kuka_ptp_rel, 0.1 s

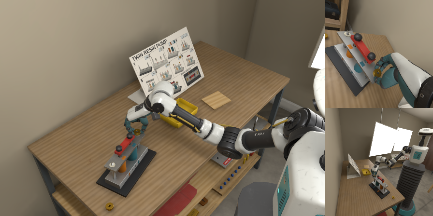R joints 30 25 92 31 -84 -8, 566 -365 139, 0 0 -100, 99 17 0, 20, tips 13 29 124, 25 64 125, 5 65 124, -10 40 61, -21 40 55. Torso joints 384. Base. Camera 255 481 1061, 18 -73 -66, -97 -24 0

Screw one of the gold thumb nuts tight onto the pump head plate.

PTP_REL {A1 0.23, A2 -3.36, A3 -0.30, A4 -9.56, A5 -1.18, A6 8.79}
GRIP(5.6)
SET_thumb({thumb_x -0.8, thumb_y -7.8, thumb_z 4.9})
SET_index({index_x 0.7, index_y 4.0, index_z 2.0})
SET_middle({middle_x 0.4, middle_y 4.1, middle_z 1.9})
